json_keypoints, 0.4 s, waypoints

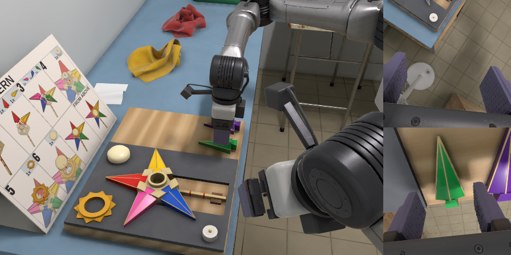R 440 -144 88, 1 0 -100, -16 -99 -1, 62. L 390 290 348, 14 -56 -82, -97 -25 0, 94. Base. Camera 500 608 713, 2 -77 -63, -100 -3 0
{"right": {"points": [439.0, -144.9, 208.0, 446.5, -103.7, 88.2, 432.9, -185.1, 87.8]}, "left": {"points": [373.7, 356.7, 446.8, 335.1, 276.1, 348.6, 445.7, 304.0, 348.4]}, "base": [0.0, 0.0, 0.000]}

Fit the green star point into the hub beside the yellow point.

{"right": {"points": [437.9, -146.2, 206.1, 446.0, -105.7, 86.2, 430.3, -186.6, 86.1]}, "left": {"points": [373.9, 357.0, 447.0, 335.4, 276.4, 348.7, 445.9, 304.4, 348.6]}}
